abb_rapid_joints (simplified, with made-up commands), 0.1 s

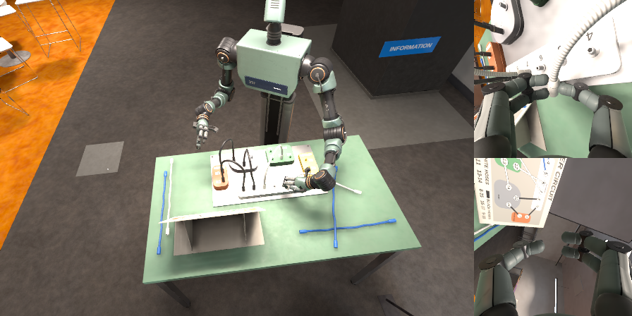R joints -14 11 129 51 -31 -59, 533 -161 284, 90 44 -1, -17 36 92, 23, tips 0 -20 129, 12 19 131, -12 20 131. L joints 13 29 88 69 -105 -73, 454 266 85, -10 -63 -77, -19 77 -61, 11, tips 0 15 129, 12 -13 130, -12 -13 131. Torso joints 750. Base. Camera 1161 375 1188, -54 -30 -78, -44 90 -4
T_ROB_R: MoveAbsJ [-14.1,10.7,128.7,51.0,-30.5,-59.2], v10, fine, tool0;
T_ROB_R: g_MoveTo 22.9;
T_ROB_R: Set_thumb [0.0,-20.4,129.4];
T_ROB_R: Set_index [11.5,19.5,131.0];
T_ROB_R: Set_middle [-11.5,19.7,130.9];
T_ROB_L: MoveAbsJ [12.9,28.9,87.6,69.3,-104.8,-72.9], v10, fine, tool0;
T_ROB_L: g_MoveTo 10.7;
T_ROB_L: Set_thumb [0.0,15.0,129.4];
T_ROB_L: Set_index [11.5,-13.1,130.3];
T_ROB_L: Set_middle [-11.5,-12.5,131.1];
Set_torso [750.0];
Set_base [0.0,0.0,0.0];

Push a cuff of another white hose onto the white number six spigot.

T_ROB_R: Set_thumb [0.0,-20.3,129.4];
T_ROB_R: Set_index [11.5,19.4,131.0];
T_ROB_R: Set_middle [-11.5,19.8,130.8];
T_ROB_L: MoveAbsJ [14.6,27.2,86.8,68.8,-107.2,-62.5], v80, fine, tool0;
T_ROB_L: g_MoveTo 0.0;
T_ROB_L: Set_thumb [0.0,4.3,123.8];
T_ROB_L: Set_index [11.5,-4.9,126.5];
T_ROB_L: Set_middle [-11.5,-2.4,125.7];
Set_base [0.1,0.0,0.0];
